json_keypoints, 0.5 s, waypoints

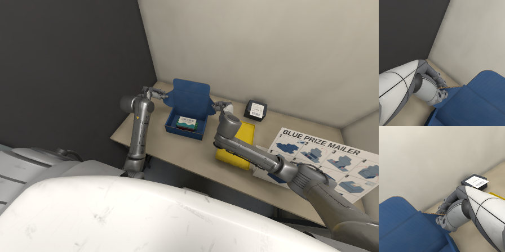R 624 21 974, 51 68 -53, 75 -65 -11, 0, tips 17 41 133, 25 54 134, 7 56 135, -11 58 130. L 620 314 973, 54 -66 -52, -72 -68 11, 0, tips 17 -41 133, 25 -54 134, 6 -56 135, -12 -61 130. Base. Head 16 57. Camera 122 21 1498, 53 16 -84, 28 -96 0
{"right": {"points": [562.6, -60.5, 1037.1, 616.4, 27.6, 975.2, 631.4, 14.6, 972.9], "thumb": [17.0, 40.8, 133.3], "index": [24.6, 53.9, 133.8], "middle": [6.8, 55.8, 134.6], "ring": [-11.5, 58.3, 130.3]}, "left": {"points": [555.0, 392.7, 1036.2, 612.6, 306.9, 974.4, 627.1, 320.6, 972.2], "thumb": [17.1, -41.1, 133.4], "index": [25.2, -53.8, 134.1], "middle": [6.1, -56.3, 134.7], "ring": [-11.6, -61.2, 130.2]}, "base": [0.0, 0.0, 0.000], "head": [0.287, 0.987]}

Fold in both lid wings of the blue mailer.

{"right": {"points": [524.5, -3.9, 1034.2, 603.2, 66.6, 976.4, 612.5, 49.5, 971.7], "thumb": [17.9, 61.3, 125.5], "index": [21.8, 44.6, 129.7], "middle": [5.7, 49.2, 132.1], "ring": [-11.3, 56.3, 129.5]}, "left": {"points": [520.5, 332.7, 1033.1, 601.4, 264.4, 975.7, 610.2, 281.8, 970.9], "thumb": [17.9, -61.2, 125.3], "index": [21.2, -42.0, 128.2], "middle": [6.0, -50.2, 132.1], "ring": [-11.6, -59.5, 130.2]}, "base": [0.8, 0.0, 0.000]}
